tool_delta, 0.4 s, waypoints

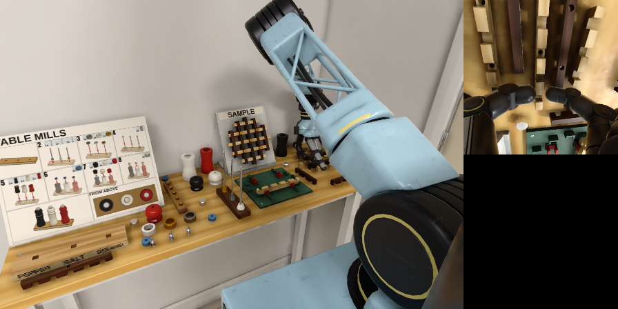R 309 521 998, 7 99 -13, 43 -14 -89, 12, tips 0 -19 158, 30 124 157, 0 17 161, -30 125 157. Base. Camera 547, 0 44 90, 100 1 0

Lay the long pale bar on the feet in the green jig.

R500499507500500500499t500501500i500500501m500498499r500500500 B500500500
